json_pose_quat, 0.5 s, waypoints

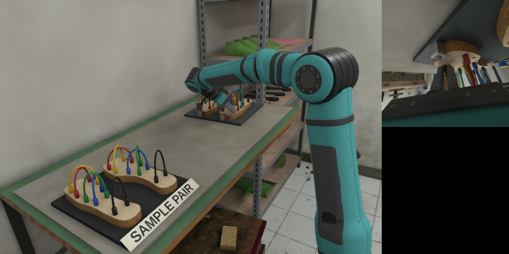R 604 -373 58, -40 -59 -70, 83 -56 0, 10. Camera 47 670 490, 56 -73 -39, -81 -58 -6
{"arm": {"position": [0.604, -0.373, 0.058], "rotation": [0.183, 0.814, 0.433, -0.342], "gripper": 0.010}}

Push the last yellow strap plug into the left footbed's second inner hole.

{"arm": {"position": [0.607, -0.370, 0.063], "rotation": [0.185, 0.812, 0.434, -0.344], "gripper": 0.022}}
